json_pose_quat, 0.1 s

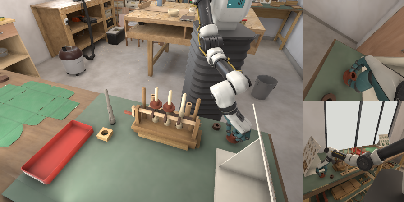R 597 -74 49, 0 0 -100, 56 83 0, 20, tips 15 29 124, 24 64 125, 7 65 125, -10 40 58, -21 40 53. Base. Camera 1037 -431 607, -76 0 -65, -1 100 1
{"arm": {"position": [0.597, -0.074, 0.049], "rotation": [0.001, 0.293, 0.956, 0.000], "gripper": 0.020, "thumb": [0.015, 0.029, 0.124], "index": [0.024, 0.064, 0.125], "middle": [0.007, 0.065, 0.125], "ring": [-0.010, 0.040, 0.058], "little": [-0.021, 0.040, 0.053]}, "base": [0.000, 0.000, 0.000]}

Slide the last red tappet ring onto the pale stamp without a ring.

{"arm": {"position": [0.597, -0.078, 0.087], "rotation": [0.000, 0.301, 0.954, 0.000], "gripper": 0.006, "thumb": [0.015, 0.034, 0.123], "index": [0.024, 0.062, 0.124], "middle": [0.006, 0.062, 0.124], "ring": [-0.011, 0.042, 0.058], "little": [-0.021, 0.041, 0.052]}}
